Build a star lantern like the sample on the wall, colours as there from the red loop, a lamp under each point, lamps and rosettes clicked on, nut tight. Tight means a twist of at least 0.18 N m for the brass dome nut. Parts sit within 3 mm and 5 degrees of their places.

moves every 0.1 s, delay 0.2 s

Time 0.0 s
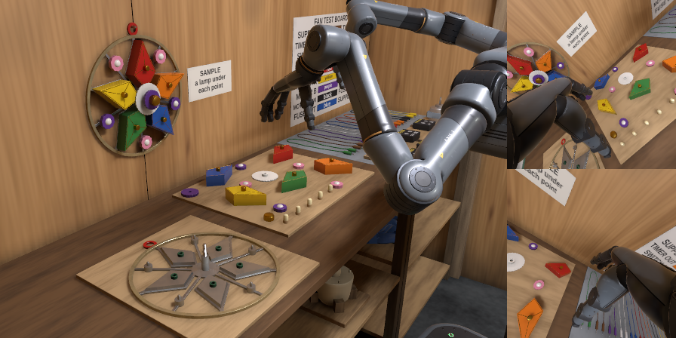C521 R557579635500600500429500570096t517487622i529606624m506607625r482607621e658538652 L522583535501600500571499429096t517513622i529394623m506393625r482393621e577598468

hold
B500500498
B499500492
B499500482
B498500473
R501500502 L501499502 B497500465
R502500502 B497500458
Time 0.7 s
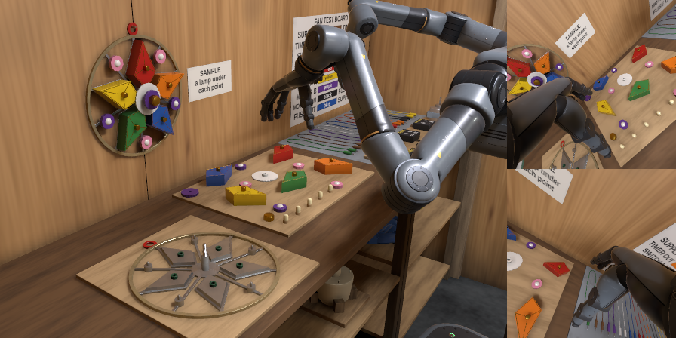C521 R559579637500600500430500572096t517487622i529606624m506607625r482607621e661538652 L522583538501600500569499428096t517513622i529394623m506393625r482393621e576598470

B497500450
L500500501 B496500444
B495500439
B495500433
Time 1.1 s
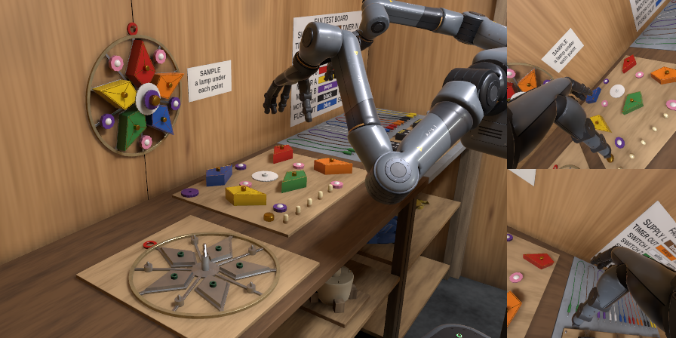C521 R571579648500600500438500579096t517487622i529606624m506607625r482607621e676538652 L524583553501600500561499421096t517513622i529394623m506393625r482393621e569598482

B495500428
R501500501 B494500424
R501500501 L501500501 B494500421
B494500418
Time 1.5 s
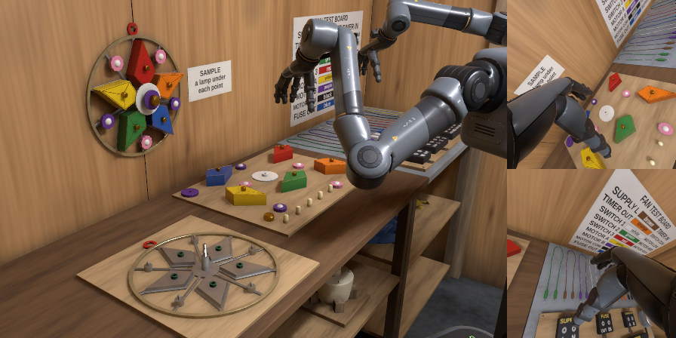C521 R595579664500600500454500589096t517487622i529606624m506607625r482607621e700538648 L531583580501600500545499411096t517513622i529394623m506393625r482393621e561598502

B494500416
B493500417
B493500416
B494500418
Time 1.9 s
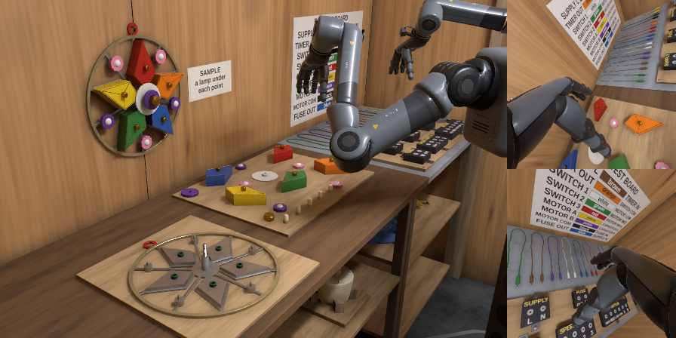C521 R634579678500600500480500598096t517487622i529606623m506607625r482607621e727538636 L549583615501600499520499402096t517513622i529394623m506393625r482393621e557598528

B494500420
B494500423
B494500428
B495500433
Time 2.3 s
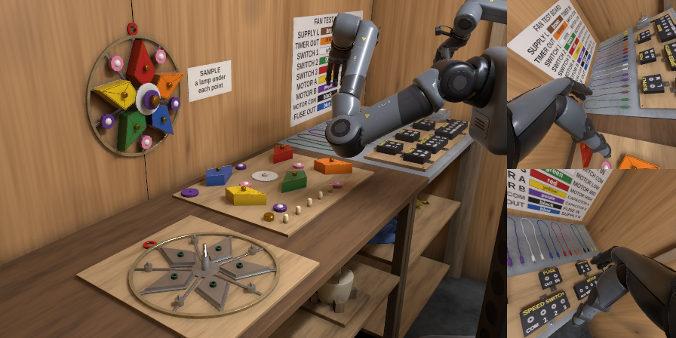C521 R671579682500600500504500600096t517487622i529606623m506607625r482607621e751538618 L573583641500600499495499400096t517513622i529394623m506393625r482393621e560598555

B495500438
B496500444
B496500451
R499500500 L499500499 B497500459
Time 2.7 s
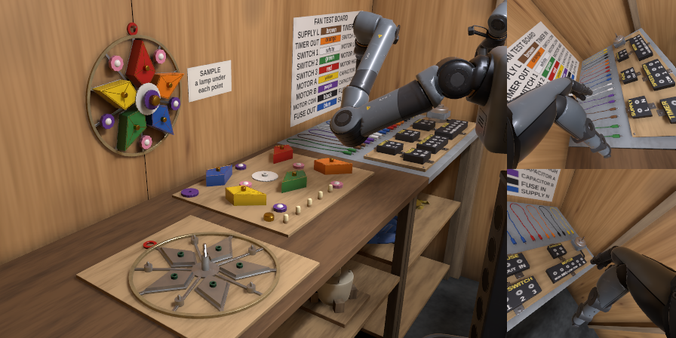C521 R702579677500600500525500597096t517487622i529606624m506607625r482607621e767538598 L598583657500600499475499403096t517513622i529394623m506393625r482393621e567598576

B497500466
B498500475
L499500500 B498500483
R498500500 L498500500 B499500492
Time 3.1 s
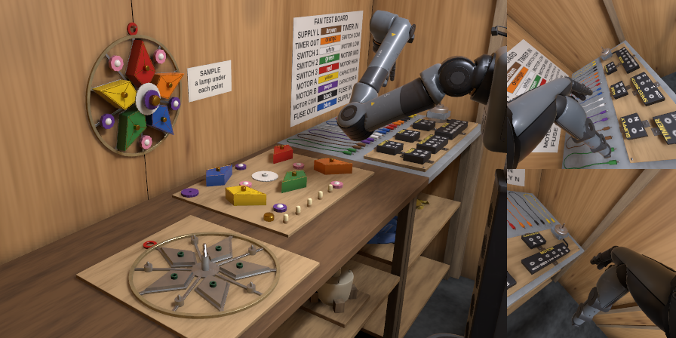C521 R721579671500600500537500593096t517487622i529606624m506607625r482607621e775538585 L615583665500600499462499407096t517513622i529394623m506393625r482393621e574598588

B496500500
B488500507
R499499499 B475500512
B463499517
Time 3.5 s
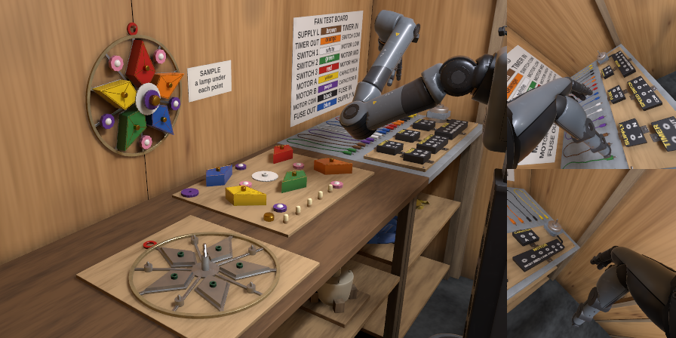C521 R724579669500600500540500592096t517487622i529606623m506607625r482607621e776538581 L619583666500600499459499409096t517513622i529394623m506393625r482393621e575598591

B453499520
R498497496 L498498495 B445499523
B440499524
B437499528
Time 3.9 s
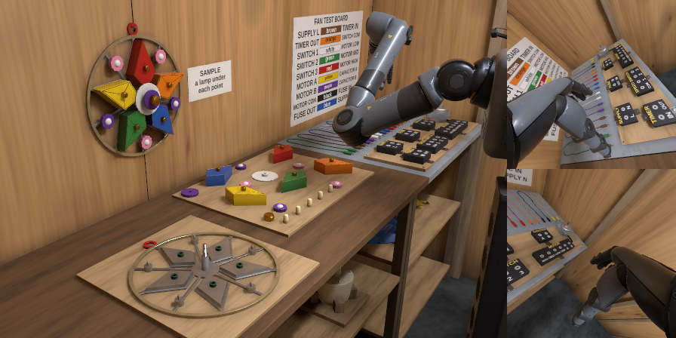C521 R711579658500600500535500594096t517487622i529606623m506607625r482607621e768538572 L606583649500600499464499407096t517513622i529394623m506393625r482393621e566598571

B437499528
B439499528
R500500500 B442499526
B451499523
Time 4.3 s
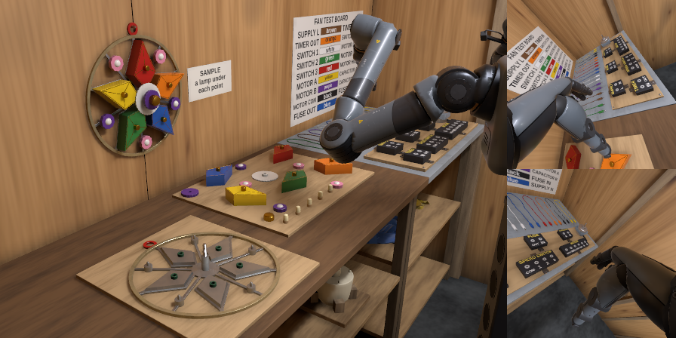C521 R691579635500600500528500596096t517487622i529606623m506607625r482607621e754538555 L586583618500600499472499404096t517513622i529394623m506393625r482393621e553598538

B460499517
R503502504 L502501504 B471500512
L502501504 B483500506
B495500504
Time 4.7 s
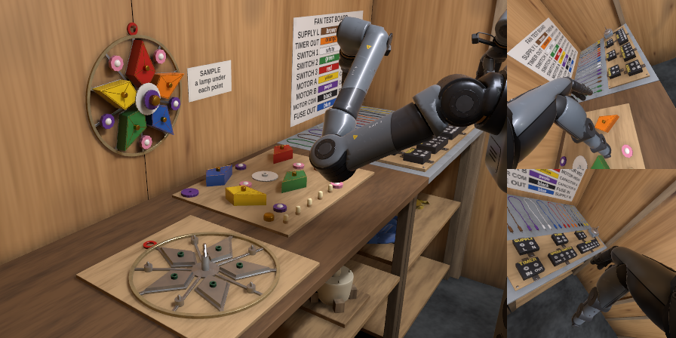C521 R674579615500600500521500598096t517487622i529606623m506607625r482607621e743538540 L571583590501600500479500402096t517513622i529394623m506393625r482393621e544598508

B506500512
B515500526
R498502503 L499501502 B522501543
L497501500 B528501555
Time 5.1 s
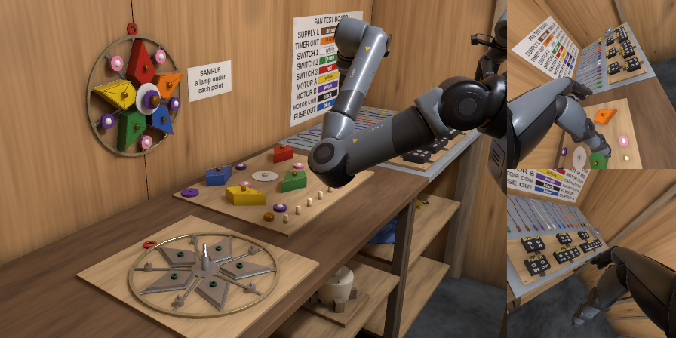C521 R671579612500600500519500598096t517487622i529606623m506607625r482607621e741538538 L569583586500600500480500402096t517513622i529394623m506393625r482393621e543598503

R497500500 B533502564
B536502570
L500500500 B539503574
R499500500 B539503573
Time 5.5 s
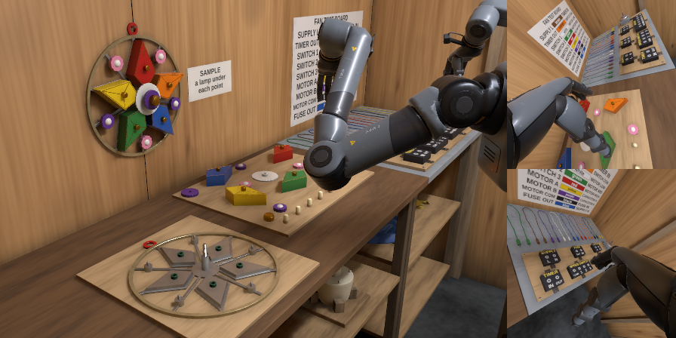C521 R653579623500600500507500600096t517487622i529606623m506607625r482607621e730538561 L555583584500600499493499400096t517513622i529394623m506393625r482393621e539598497

B538503570
R499500499 B534502563
B529502553
L501499499 B523501542
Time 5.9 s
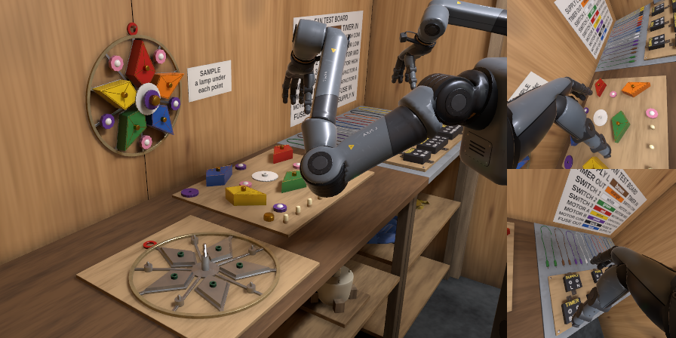C521 R615579637500600500482500598096t517487622i529606623m506607625r482607621e708538592 L530583575501600499517499401096t517513622i529394623m506393625r482393621e536598488

B516501528
R503499499 L502499500 B508501513
hold
L503498500
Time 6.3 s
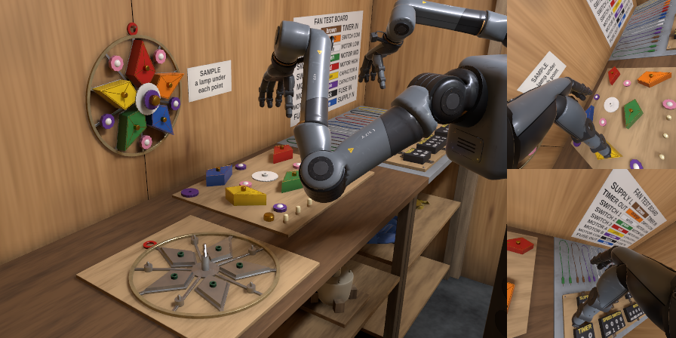C521 R593579640500600500469500595096t517487622i529606623m506607625r482607621e691538608 L517583567501600499530499405096t517513622i529394623m506393625r482393621e535598482

hold
R500500501 L500500500
hold
hold
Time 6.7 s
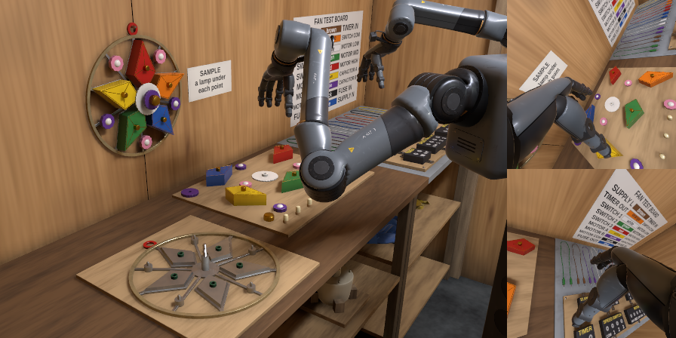C521 R594579640500600500469500595096t517487622i529606623m506607625r482607621e691538609 L517583567501600500531499405096t517513622i529394623m506393625r482393621e535598482

hold
B500500500
hold
Lr501513502
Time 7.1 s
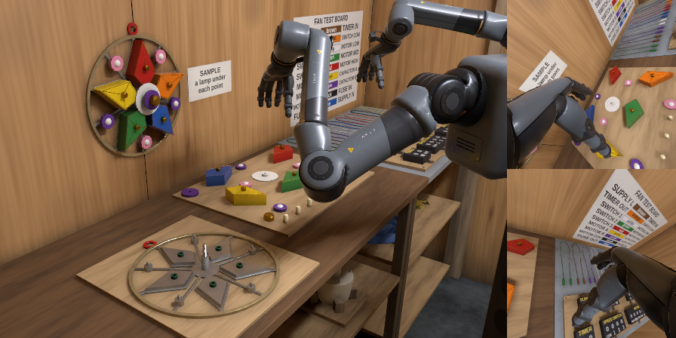C521 R593579640500600500469500595096t517487622i529606623m506607625r482607621e691538609 L517583567501600499531499405096t517513622i529394623m506393625r482393621e535598482

Lr504545493
Lr505560469
Lr503548451
Lr501522455
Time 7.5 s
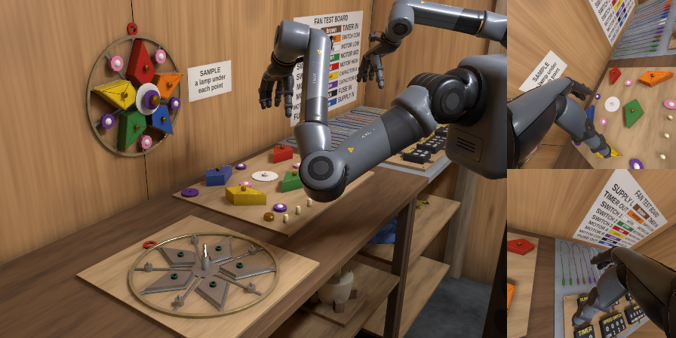C521 R593579640500600500469500595096t517487622i529606623m506607625r482607621e691538609 L517583567501600499531499405096t517513622i529394623m506393625r485425619e535598482

Lr500505476
hold
L500500500t500499500i500501500m500501500r500500497
L496507503500499500500t500494502i499506501m500507500e500495492
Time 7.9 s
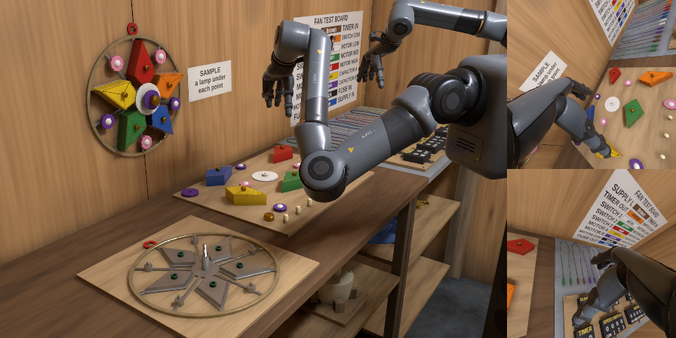C521 R593579640500600500469500595096t517487622i529606623m506607625r482607621e691538609 L517583567501600499531499405096t517513622i529394623m506393625r487460569e535598482

L490517507500496500500t500488502i499511501m500512500e501492485
L483528511500494500500t500486501i499514501m500512500e503497489
L477537515500492500500t500489500i499512500m500512500
L474543518501491500500t500491499i499511500m500512500
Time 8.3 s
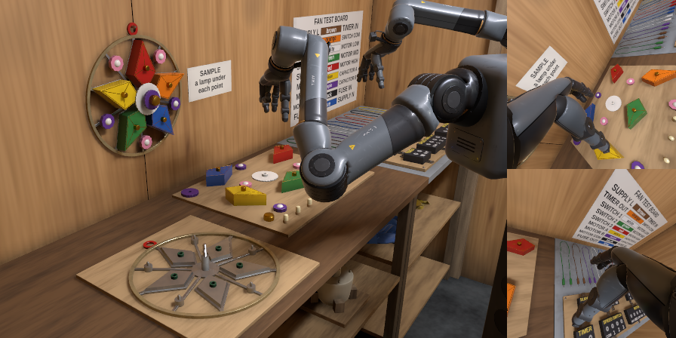C521 R594579640500600500469500595096t517487622i529606623m506607625r482607621e691538609 L514588569501600499534499406085t517504624i528403625m506402625r487460567e535596479

L473544518501491501500t500489500i499511500m500512500
L474545518500491501500t500496500i500501500m500501500
L475546517500490501500t500487499i500505499m500505499r500500498
L478545515501490501500t500498500i500503500m500504500r500499500
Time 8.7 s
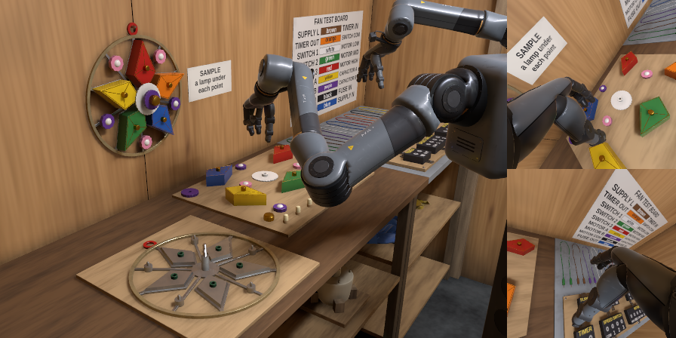C521 R593579640500600500469500595096t517487622i529606623m506607625r482607621e691538609 L503606577501600499546499411057t517491624i527418625m506417625r487460567e536598479

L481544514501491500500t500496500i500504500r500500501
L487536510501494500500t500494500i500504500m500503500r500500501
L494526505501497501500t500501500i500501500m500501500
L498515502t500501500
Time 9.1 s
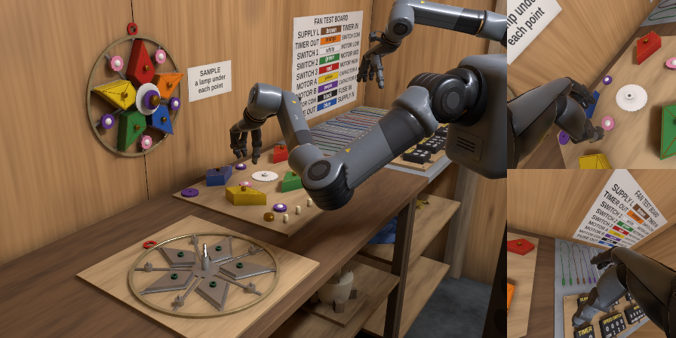C521 R593579640500600500469500595096t517487622i529606623m506607625r482607621e691538609 L494626584502600499558498418048t517485624i526421625m506420625r487460567e538602483

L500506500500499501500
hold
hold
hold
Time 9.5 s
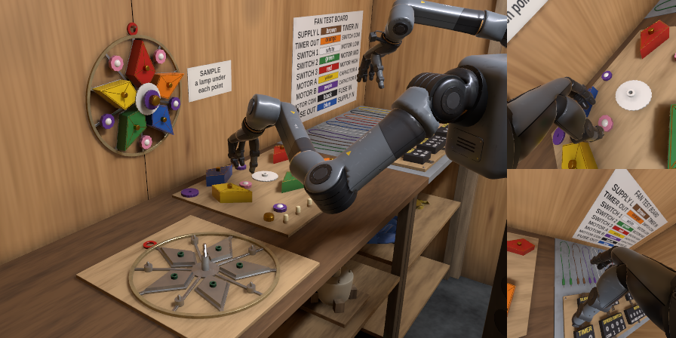C521 R594579640500600500469500595096t517487622i529606623m506607625r482607621e691538609 L493631584500600499559499420047t517485623i526422625m506421624r487460567e539605484

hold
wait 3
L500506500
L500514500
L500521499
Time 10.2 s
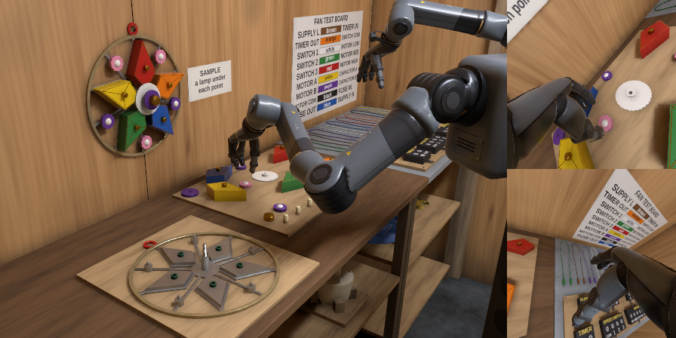C521 R593579640500600500469500595096t517487622i529606623m506607625r482607621e691538609 L493631584500600500559499420047t517485624i526422625m506421624r487460567e539605484

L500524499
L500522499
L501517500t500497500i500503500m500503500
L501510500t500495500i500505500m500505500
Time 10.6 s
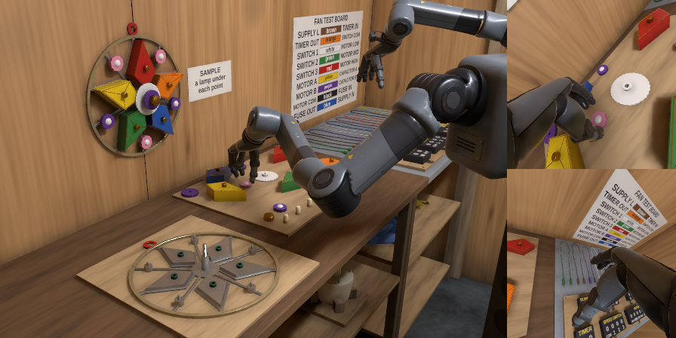C521 R593579640500600500469500595096t517487622i529606623m506607625r482607621e691538609 L493640584501600499559499420047t517485624i526422625m506421624r487460567e541607483

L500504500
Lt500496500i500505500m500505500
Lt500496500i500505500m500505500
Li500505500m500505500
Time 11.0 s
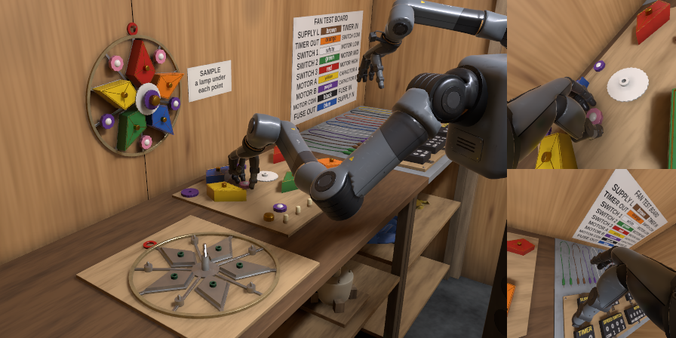C521 R594579640500600500469500595096t517487622i529606623m506607625r482607621e691538609 L493644584500600500559499420039t517481624i526426625m506426624r487460567e543608483

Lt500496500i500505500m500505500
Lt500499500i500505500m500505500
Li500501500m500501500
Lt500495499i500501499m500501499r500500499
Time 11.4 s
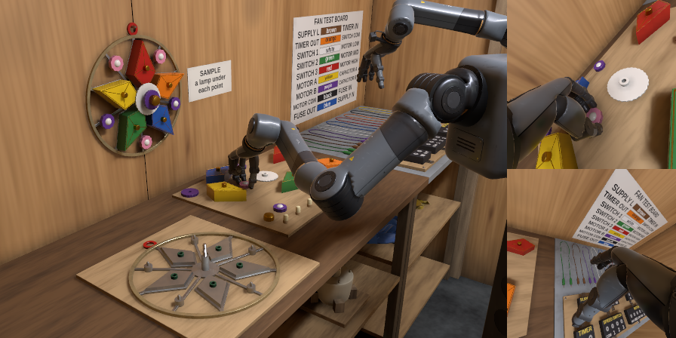C521 R594579640500600500469500595096t517487622i529606623m506607625r482607621e691538609 L493644584500600499560499420031t517479624i525432625m506431625r487460567e543608483

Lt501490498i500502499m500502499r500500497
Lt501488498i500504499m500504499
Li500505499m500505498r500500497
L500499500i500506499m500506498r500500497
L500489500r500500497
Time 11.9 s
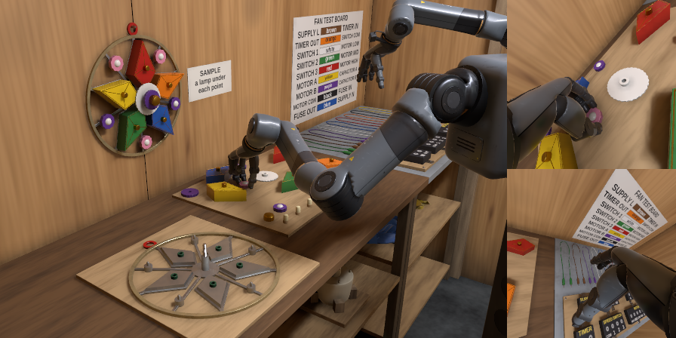C521 R593579640500600500469500595096t517487622i529606623m506607625r482607621e691538609 L493644584500600499559499420029t517477623i525432624m506431625r487460564e543608483

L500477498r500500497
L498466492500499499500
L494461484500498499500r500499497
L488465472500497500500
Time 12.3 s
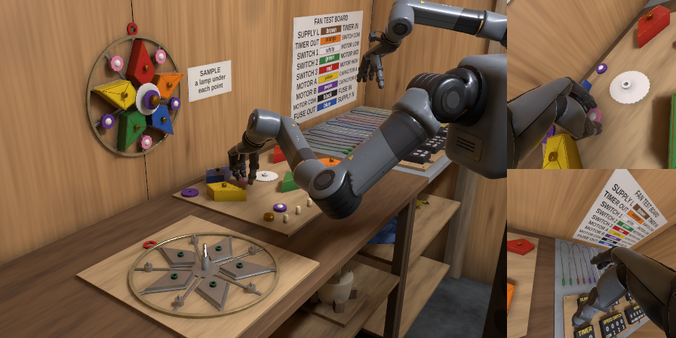C521 R593579640500600500469500595096t517487622i529606623m506607625r482607621e691538609 L493639584500600500559500420029t517477624i525433625m506431624r487460561e542607483

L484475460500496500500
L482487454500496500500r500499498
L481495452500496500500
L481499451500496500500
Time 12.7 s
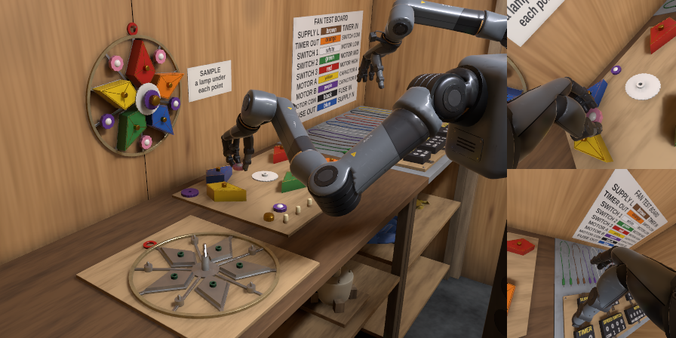C521 R594579640500600500469500595096t517487622i529606623m506607625r482607621e691538609 L488625573501600500563500422029t517477624i525433625m506431624r487459558e541603476

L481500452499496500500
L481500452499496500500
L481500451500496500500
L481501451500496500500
